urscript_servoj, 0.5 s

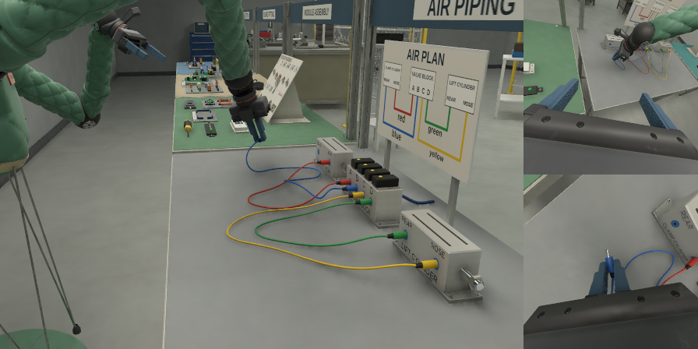R joints -56 142 36 112 -98 45 30, 794 -249 90, 35 -1 -94, 63 -74 24, 12. L joints 47 35 -27 144 -119 87 34, 578 60 319, 53 -66 -53, -72 -69 13, 110. Torso joints 656. Camera 102 -1423 434, 48 81 -32, 86 -51 0
servoj([-0.9715, 2.4712, 0.6320, 1.9542, -1.7151, 0.7807, 0.5165]) # right
rq_move(227) # right
servoj([0.8116, 0.6078, -0.4714, 2.5089, -2.0821, 1.5120, 0.6007]) # left
rq_move(0) # left
set_torso([0.656])

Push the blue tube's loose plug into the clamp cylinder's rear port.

servoj([-1.0421, 2.4490, 0.6620, 1.7964, -1.7085, 0.8371, 1.1846]) # right
rq_move(255) # right
servoj([0.8084, 0.6085, -0.4721, 2.5097, -2.0844, 1.5103, 0.5996]) # left
set_torso([0.657])
